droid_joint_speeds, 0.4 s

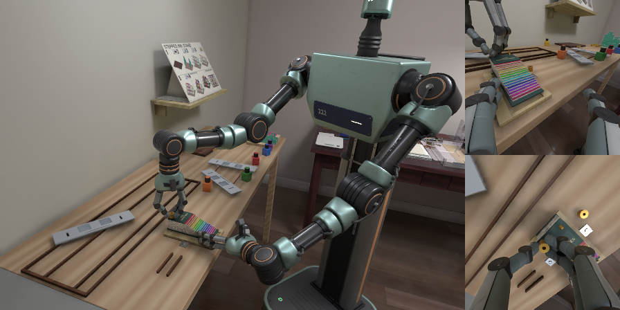R joints 51 -7 44 -4 -96 -167, 656 -169 72, 0 0 -100, -99 13 0, 7, tips 0 -13 146, 12 11 147, -12 11 147. L joints 30 -6 40 73 -84 -19, 532 -55 33, -5 -98 -21, -100 5 0, 126, tips 0 75 145, 12 -74 147, -12 -74 146. Torso joints 731. Base. Camera 957 594 615, -52 -76 -39, -83 55 5

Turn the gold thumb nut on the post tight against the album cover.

[0.00, 0.00, 0.01, -0.02, -0.01, 1.66, 1.00, 0.000, 0.013, -0.007, 0.000, -0.009, -0.004, 0.000, -0.008, -0.003, 0.00, 0.00, 0.00, 0.00, 0.00, 0.00, 0.00, 0.000, 0.000, 0.000, 0.000, 0.000, 0.000, 0.000, 0.000, 0.000, 0.000, 0.000, 0.000, 0.000]
